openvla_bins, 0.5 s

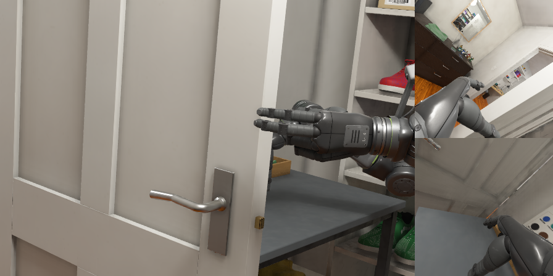R 89 103 1599, -31 94 14, -93 -27 -26, 96, tips 15 -13 123, 24 106 124, 6 106 125, -10 41 66, -21 39 60. L 122 -36 1057, -78 -19 59, 62 -11 78, 96, tips 15 12 123, 24 -105 124, 6 -106 125, -10 -41 66, -21 -39 60. Base. Camera 537, 8 -98 -20

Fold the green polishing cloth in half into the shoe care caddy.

128 128 128 128 128 128 255 128 128 128 128 128 128 128 128 128 128 128 128 128 128 128 154 136 102 128 133 129 255 128 128 128 128 128 128 128 128 128 128 128 128 128 128 128 128 128 128
